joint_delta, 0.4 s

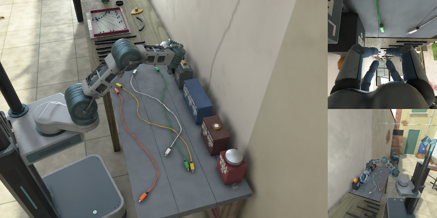R joints 42 -35 44 73 -66 32 -77, 669 101 129, 16 76 -63, -59 58 56, 36, tips 0 -28 158, 27 0 158, 0 27 158, -28 0 158. Torso joints 515. Camera 48 -985 990, 36 60 -71, 86 -52 0

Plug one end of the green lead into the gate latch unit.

R546413406655611424545499t500500500i500500501m500500501r500500500
